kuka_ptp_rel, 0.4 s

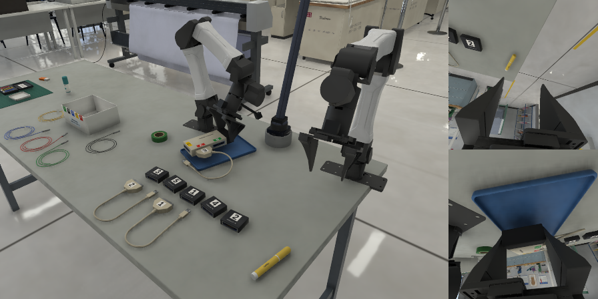R joints 85 -17 138 69 122 109, 129 -147 44, 52 -19 -83, 36 93 1, 70. L joints 0 -10 100 60 91 3, 362 300 189, 49 2 -87, -4 100 0, 71. Camera 1023 479 645, -70 -50 -52, -57 82 -2

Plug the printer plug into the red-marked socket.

R: PTP_REL {A1 0.76, A2 4.36, A3 3.38, A4 -7.02, A5 1.65, A6 1.61}
R: GRIP(65.6)
